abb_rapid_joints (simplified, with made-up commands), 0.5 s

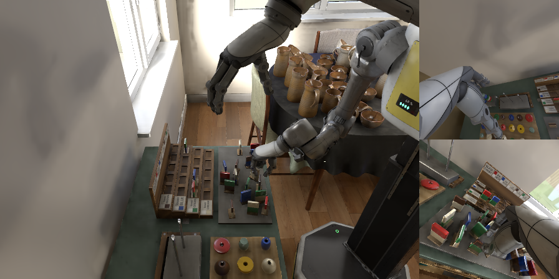R joints -9 13 -26 126 -26 -90 56, 438 -270 101, 3 -2 -100, 83 -55 4, 8, tips 16 34 134, 16 68 136, 7 47 80, -11 44 72. L joints 114 31 -72 71 -100 87 -116, 648 -88 598, 0 0 -100, -100 0 0, 104, tips 9 10 133, 25 -112 135, 6 -113 135, -11 -113 131. Torso joints 865. Base. Camera 898 336 888, -30 -71 -64, -91 41 -3
T_ROB_R: MoveAbsJ [-9.5,13.2,-26.3,125.6,-25.8,-90.1,55.6], v10, fine, tool0;
T_ROB_R: g_MoveTo 7.6;
T_ROB_R: Set_thumb [15.8,33.7,134.1];
T_ROB_R: Set_index [16.4,67.9,135.6];
T_ROB_R: Set_middle [6.6,47.0,80.2];
T_ROB_R: Set_ring [-10.6,43.6,71.6];
T_ROB_L: MoveAbsJ [113.7,30.8,-72.1,70.6,-100.3,87.4,-115.6], v10, fine, tool0;
T_ROB_L: g_MoveTo 103.7;
T_ROB_L: Set_thumb [8.8,9.9,133.1];
T_ROB_L: Set_index [24.9,-112.5,134.8];
T_ROB_L: Set_middle [6.5,-112.6,135.3];
T_ROB_L: Set_ring [-11.4,-113.3,131.3];
Set_torso [864.7];
Set_base [0.0,0.0,0.0];

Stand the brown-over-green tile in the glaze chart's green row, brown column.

T_ROB_R: MoveAbsJ [-10.9,12.9,-26.3,121.2,-26.7,-85.2,57.9], v60, fine, tool0;
T_ROB_R: g_MoveTo 0.0;
T_ROB_R: Set_thumb [17.3,40.7,134.1];
T_ROB_R: Set_index [18.2,57.2,135.7];
T_ROB_R: Set_middle [6.2,47.3,79.6];
T_ROB_R: Set_ring [-10.6,43.5,71.7];
Set_base [0.1,-0.1,0.0];
